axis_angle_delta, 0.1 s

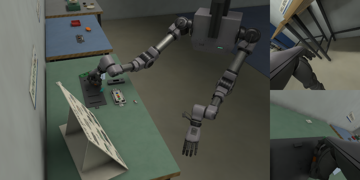R 545 -636 807, -1 -1 -100, -19 -98 1, 12, tips 15 27 109, 23 66 109, 5 44 74, -11 40 66, -27 37 60. L 623 26 596, 0 0 -100, -100 -1 0, 96, tips 15 12 123, 26 -105 124, 5 -106 125, -16 -106 122, -40 -102 103. Base. Camera 1644 136 1673, -75 -33 -57, -41 91 0

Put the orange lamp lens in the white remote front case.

right position: 0.0 0.0 0.0; gripper: 0.5; thumb: 0.0 0.5 0.0; index: -0.1 -0.5 0.0; middle: 0.0 0.0 0.0; ring: 0.0 0.0 -0.1; little: 0.0 0.0 0.0
base: 0.0 0.0 0.0
